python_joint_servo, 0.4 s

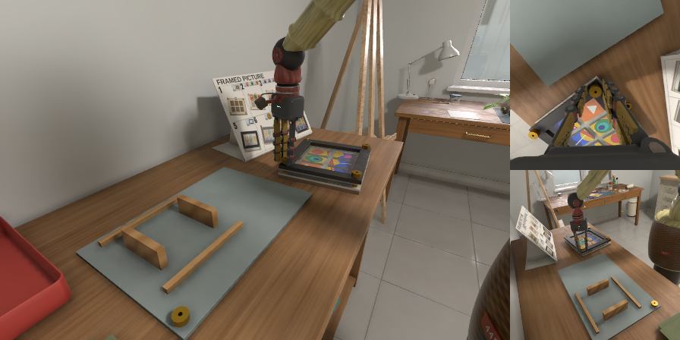R joints 34 32 30 69 0 49 103, 592 -377 909, -1 1 -100, 68 -74 -1, 32. Torso joints 247. Base. Camera 490 336 1218, 24 -86 -44, -97 -26 -1
arm.servo_j([0.593, 0.567, 0.522, 1.208, 0.001, 0.850, 1.804])
arm.gripper.move(0.032)
torso.move(0.247)
base.move(0.000, 0.000, 0.000)

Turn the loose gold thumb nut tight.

arm.servo_j([0.593, 0.566, 0.521, 1.212, 0.000, 0.847, 0.801])
